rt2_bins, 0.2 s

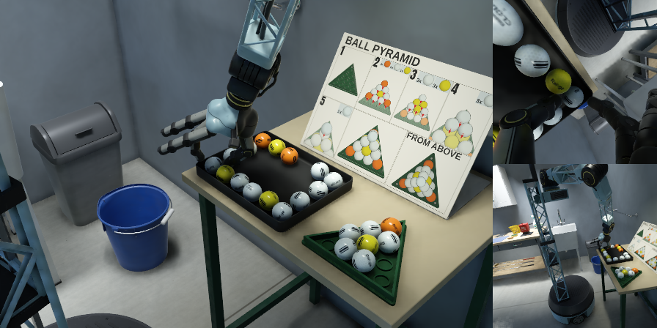R 432 -154 51, -6 39 -92, -60 72 34, 46, tips 0 -36 176, 30 124 157, 0 34 178, -30 125 157. Camera -353 -852 736, 66 51 -56, 59 -80 -3

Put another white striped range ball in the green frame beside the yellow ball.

0 128 128 123 129 128 128 194 128 132 128 128 128 128 128 125 128 128 128 128
